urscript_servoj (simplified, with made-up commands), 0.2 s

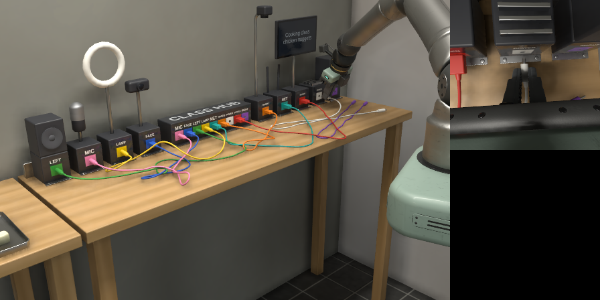R joints 61 63 20 63 -17 28 -28, 553 -586 41, 41 -29 -87, -30 -94 18, 9. Torso joints 502. Camera -73 1084 497, 50 -79 -35, -85 -53 -3
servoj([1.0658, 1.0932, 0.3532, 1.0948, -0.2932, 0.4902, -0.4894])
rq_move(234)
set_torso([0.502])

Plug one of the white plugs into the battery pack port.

servoj([1.0509, 1.1111, 0.3511, 1.0544, -0.2921, 0.5107, -0.4863])
rq_move(255)
